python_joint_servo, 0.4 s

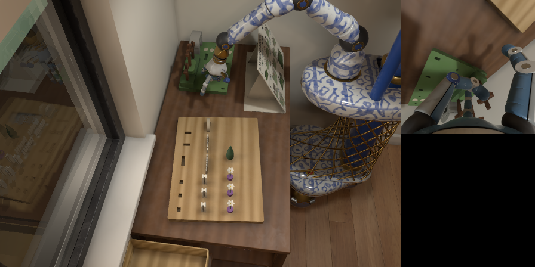R joints -14 44 -5 88 3 35 5, 636 102 114, 23 1 -97, 97 7 23, 105, tips 0 27 97, 65 37 146, -70 40 146. Torso joints 548. Base. Camera 482 1279 1299, 11 -60 -79, -99 -13 -4
arm.servo_j([-0.247, 0.769, -0.086, 1.529, 0.049, 0.611, 0.080])
arm.gripper.move(0.105)
arm.move_thumb(0.000, 0.027, 0.097)
arm.move_index(0.065, 0.037, 0.146)
arm.move_middle(-0.070, 0.040, 0.146)
torso.move(0.548)
base.move(0.000, 0.000, 0.000)

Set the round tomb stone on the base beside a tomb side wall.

arm.servo_j([-0.438, 0.842, -0.110, 1.399, 0.037, 0.726, 0.262])
arm.move_index(0.065, 0.036, 0.146)
